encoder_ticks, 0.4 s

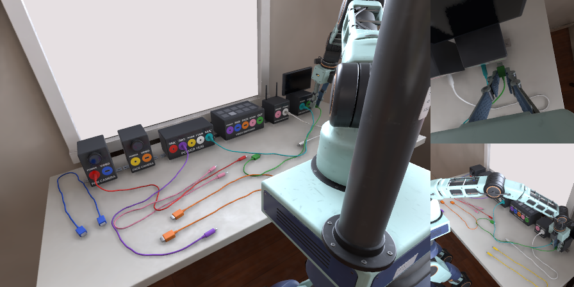R joints 50 69 9 48 3 53 -48, 567 -493 843, 25 -1 -97, -2 -100 1, 19. Torso joints 367. Base. Camera -208 390 1303, 79 -36 -50, -46 -88 -10
2616,2834,2148,2589,2079,2654,1501,19,367,0,0,2048

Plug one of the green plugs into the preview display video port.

2609,2848,2150,2560,2080,2662,1505,0,367,0,0,2048
